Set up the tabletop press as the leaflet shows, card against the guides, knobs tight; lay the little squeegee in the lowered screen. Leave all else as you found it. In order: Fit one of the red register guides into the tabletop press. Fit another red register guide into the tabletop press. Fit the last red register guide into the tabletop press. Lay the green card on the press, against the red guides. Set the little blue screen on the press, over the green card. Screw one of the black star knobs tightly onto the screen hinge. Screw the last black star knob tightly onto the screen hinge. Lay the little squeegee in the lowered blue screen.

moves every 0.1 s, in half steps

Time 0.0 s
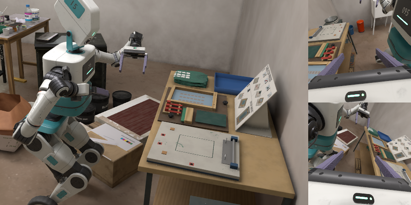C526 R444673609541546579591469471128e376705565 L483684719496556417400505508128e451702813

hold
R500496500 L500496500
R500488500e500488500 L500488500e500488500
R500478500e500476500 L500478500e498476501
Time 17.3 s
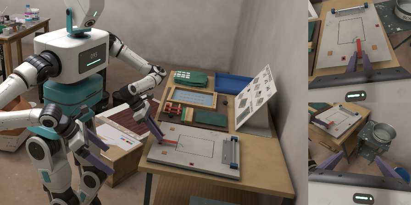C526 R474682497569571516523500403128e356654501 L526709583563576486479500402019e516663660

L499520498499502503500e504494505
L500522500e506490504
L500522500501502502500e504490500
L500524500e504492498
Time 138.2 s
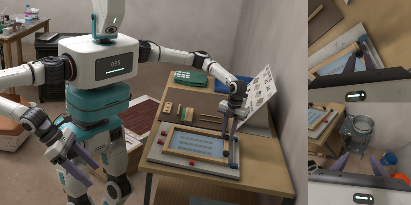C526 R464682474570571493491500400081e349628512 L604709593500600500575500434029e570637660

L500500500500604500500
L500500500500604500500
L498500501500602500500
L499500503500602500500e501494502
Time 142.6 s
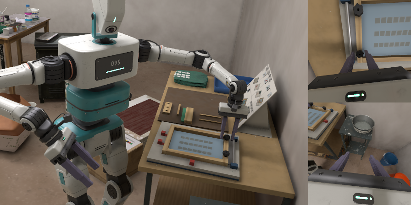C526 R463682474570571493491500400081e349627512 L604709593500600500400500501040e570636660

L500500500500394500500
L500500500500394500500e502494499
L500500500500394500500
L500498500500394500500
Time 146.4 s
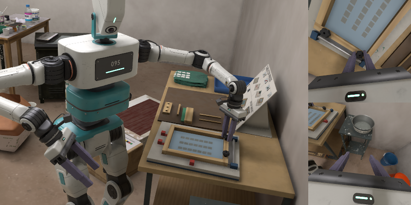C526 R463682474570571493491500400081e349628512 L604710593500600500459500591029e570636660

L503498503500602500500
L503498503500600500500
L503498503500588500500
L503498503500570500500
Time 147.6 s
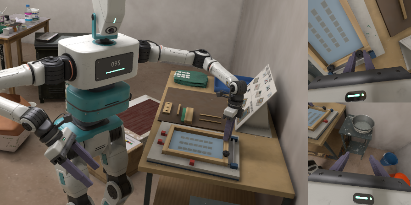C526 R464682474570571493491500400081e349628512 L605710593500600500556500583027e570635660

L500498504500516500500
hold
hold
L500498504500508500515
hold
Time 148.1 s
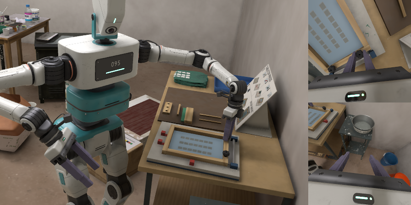C526 R464682474570571493491500400081e349628512 L605710593500600500558500582027e570635660

hold
hold
hold
L499500498
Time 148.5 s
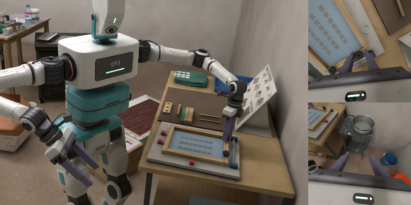C526 R464682474570571493491500400081e349628512 L605709594500600500560500580042e570635660

L499490498
L500470500
L500466500
L500482500e499510498
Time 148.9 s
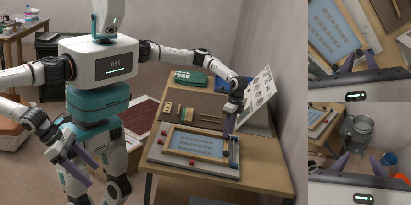C526 R463682474571571493491500400081e349628512 L604704593500600500560500580042e570634660

L500496500e497526499
Le497528499
Le497530497
L499500498e496528495
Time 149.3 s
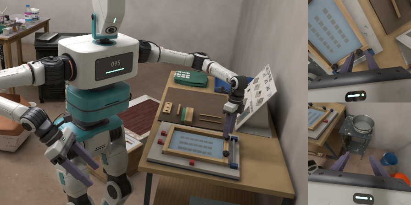C526 R464682474571571493491500400081e349628512 L604704593500600500561500580042e569640660

L500500500500498500540e496528495
L496492506502482499540
L490482513502462499540
L485484521499438498540
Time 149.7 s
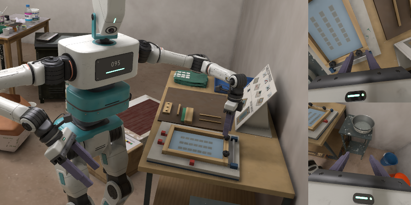C526 R463682474570571493491500400081e349628512 L603702595501600500543500590057e569643661

L481494527500420500537
L477500529500412500500
L476502530500406500500
L476500532498404501500
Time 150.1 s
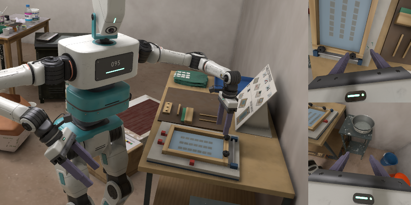C526 R463682474570571493491500400081e349628512 L598702602501600500476500597084e567642669

L476500532498404501500
L476500532501404502500
L476500532501404502500
L476500532500404500500
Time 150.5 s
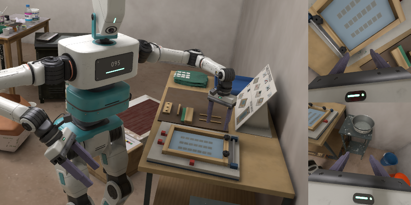C526 R463682474570571493491500400081e349628512 L593702609501600500417500556084e564641677

L477500529500404500500
L477500529498404501500
L478500531497404499500
L478500531494404496500
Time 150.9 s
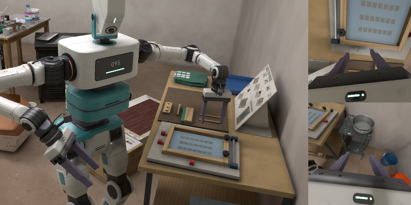C526 R464682474570571493491500400081e349628512 L588702616502600499401502486084e561638685

L478500531491404495500
L480500530491406493500
L480500530490406491500
L480500530489406489500
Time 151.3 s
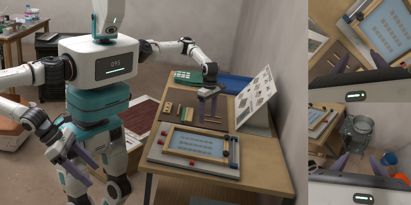C526 R464682474570571493491500400081e349628512 L583701622511599496436504424084e554631696

L480502534491404489500
L478504540495404487500
L475508545500406485500
L473510548506406482500
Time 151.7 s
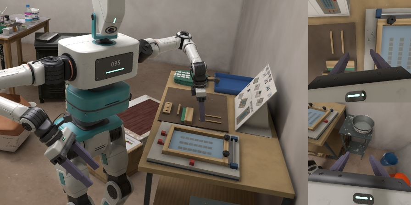C526 R463682474570571493491500400081e349628512 L578703631523597505503505400084e550625701

L471510551510406483500
L470510554512406482500
L469512554512406482500
L466512553511406480500
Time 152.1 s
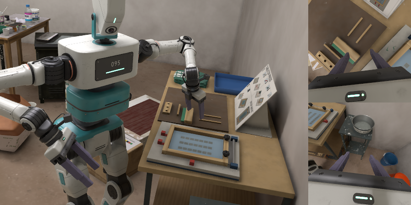C526 R463682474570571493491500400081e349628512 L571705643523592530568507427084e553630698

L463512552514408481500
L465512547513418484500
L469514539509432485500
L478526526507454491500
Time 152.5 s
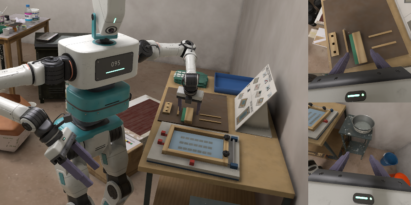C526 R463682474570571493491500400081e349628512 L564708653511587548597500476084e555635694

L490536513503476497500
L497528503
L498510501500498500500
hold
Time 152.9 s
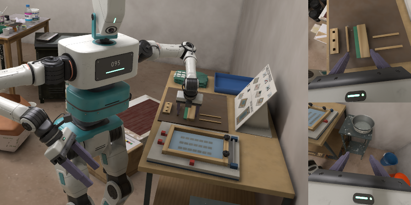C526 R463682474570571493491500400081e349628512 L563713654509587549599500483084e555637694

hold
hold
L507496517
L516490539
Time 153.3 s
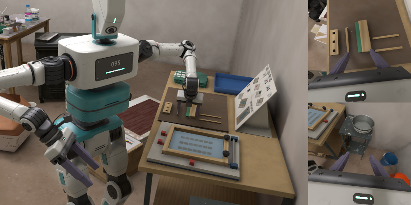C526 R464682474570571493491500400081e349628512 L564712656509587549599500483084e555636695

L524486562
L530482576
L530482583
L531488578
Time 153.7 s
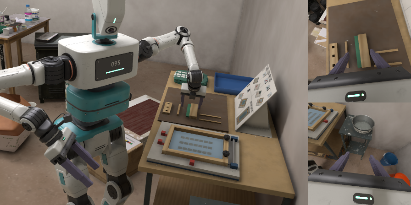C526 R463682474571571493491500400081e349628512 L570709673509587549599500483084e546619704

L522508554
L509528527
L504522509
hold
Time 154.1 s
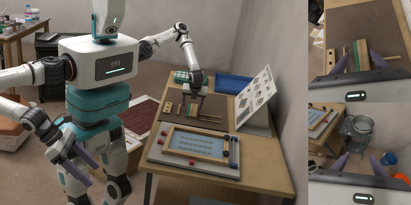C526 R463682474570571493491500400081e349628512 L572712679509587549599500483084e544615705

L500500500
hold
L500502500
L504512500
L507522501500502500500
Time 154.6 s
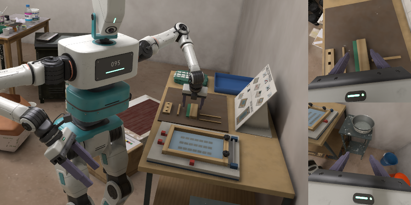C526 R463682474570571493491500400081e349628512 L573714679509587549598500483084e544615705

L506526500
L502526499500500500460
L500516500499500498460
L500504500499500498460
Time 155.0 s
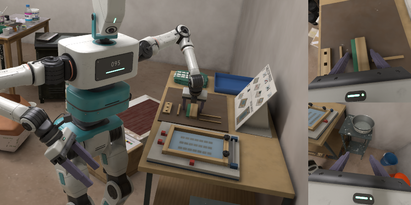C526 R464682474570571493491500400081e349628512 L574719679510587549598499482079e546618704

hold
L500500500500500500460
L500500500500500500490
L500496500500500500490
L500478500501500502490
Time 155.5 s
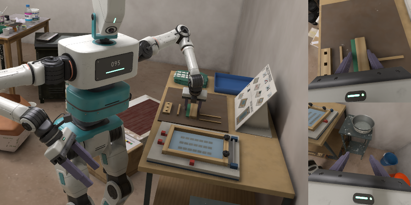C526 R464682474570571493491500400081e349628512 L573718679510587549598499482059e546618704

L499456498
L501434491500504500500
L500426480500508500500
L498446453500522500500
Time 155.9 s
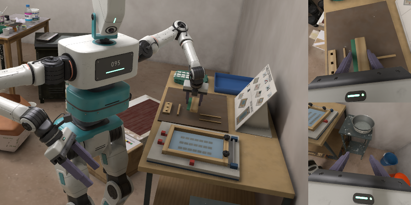C526 R463682474570571493491500400081e349628512 L574705677511587549598500479059e542613706

L497472425500536500500
L498490412502542499500
L499498409500544500500
L497502410500544500500
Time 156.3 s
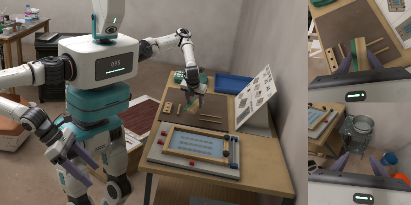C526 R464682474570571493491500400081e349628512 L573702659525587543587500451059e549624701

L498500412500544500500
L500500411500544500500
L500502411500544500500
L500502411500544500500
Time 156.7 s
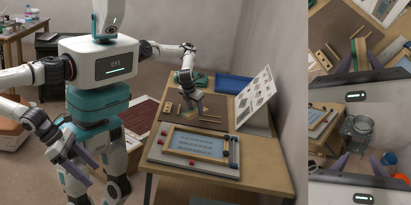C526 R464682474570571493491500400081e349628512 L573702639538586533566500424059e557640691

L498500412500544500500
L494500414500544500500e521534448
L492500414498544501500e520516450
L491500415498544501500e520502450
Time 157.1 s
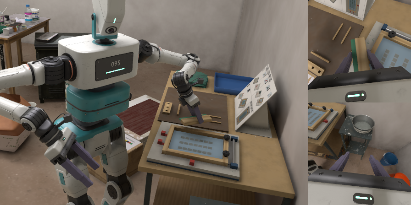C526 R463682474570571493491500400081e349628512 L572702620547586519536500407059e562649679

L491500415498544501500e516504450
L492500412500544500500e514510451
L490500409498544501500e514502451
L489500407498544501500e514498451
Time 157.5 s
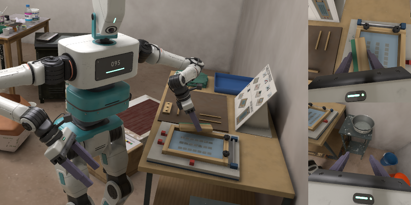C526 R464682474570571493491500400081e349628512 L570702600550586502503500400059e566650667

L490502409498542501500e510500450
L491518428500532500500e505510465
L495536452500522500500
L497544477
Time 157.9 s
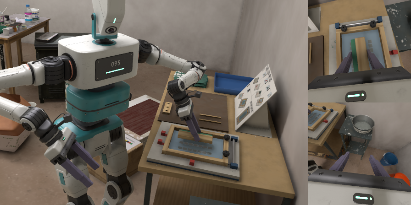C526 R463682474570571493491500400081e349628512 L568706584549587490478501402059e567652659

L500540494
L500530500
L501520502498500501500
L499510503
